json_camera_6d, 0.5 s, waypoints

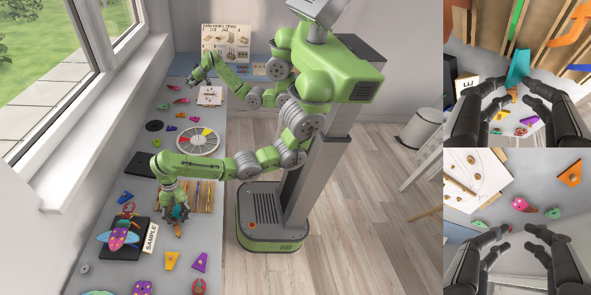R -181 -397 1377, -52 26 82, -62 55 -57, 24, tips 18 -20 146, 18 20 147, -18 20 147, -18 -20 147. L -172 273 870, 7 87 48, 95 -21 23, 22, tips 18 16 147, 18 -23 146, -18 -16 146, -18 17 146. Base. Camera 840, 2 -72 -70
{"right": {"position": [-0.181, -0.397, 1.377], "rotation": [0.595, 0.795, 0.118, -0.617, 0.546, -0.567], "gripper": 0.024, "thumb": [0.018, -0.020, 0.146], "index": [0.018, 0.020, 0.147], "middle": [-0.018, 0.020, 0.147], "ring": [-0.018, -0.020, 0.147]}, "left": {"position": [-0.172, 0.273, 0.870], "rotation": [-0.298, -0.444, 0.845, 0.952, -0.205, 0.227], "gripper": 0.022, "thumb": [0.018, 0.016, 0.147], "index": [0.018, -0.023, 0.146], "middle": [-0.018, -0.016, 0.146], "ring": [-0.018, 0.017, 0.146]}, "base": [0.000, 0.000, 0.000]}

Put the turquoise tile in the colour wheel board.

{"right": {"position": [-0.181, -0.397, 1.378], "rotation": [0.595, 0.795, 0.118, -0.617, 0.546, -0.567], "gripper": 0.024, "thumb": [0.018, -0.020, 0.147], "index": [0.018, 0.020, 0.147], "middle": [-0.018, 0.020, 0.147], "ring": [-0.018, -0.020, 0.147]}, "left": {"position": [-0.170, 0.270, 0.868], "rotation": [-0.298, -0.445, 0.845, 0.952, -0.206, 0.227], "gripper": 0.014, "thumb": [0.018, 0.006, 0.147], "index": [0.018, -0.023, 0.146], "middle": [-0.018, -0.007, 0.146], "ring": [-0.018, 0.010, 0.146]}, "base": [0.000, 0.000, 0.000]}
